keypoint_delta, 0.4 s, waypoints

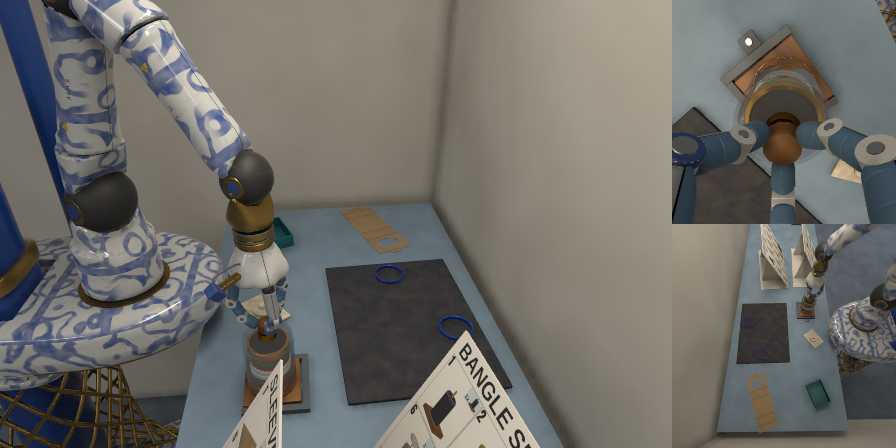R -123 522 597, 1 100 -1, -47 1 88, 22, tips 0 -20 146, 15 9 146, -17 9 146. Base. Camera 673, -1 50 87, 100 2 0

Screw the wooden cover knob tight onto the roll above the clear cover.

R500501500475501511525500490t500507497i490494495m510496496 B500500500
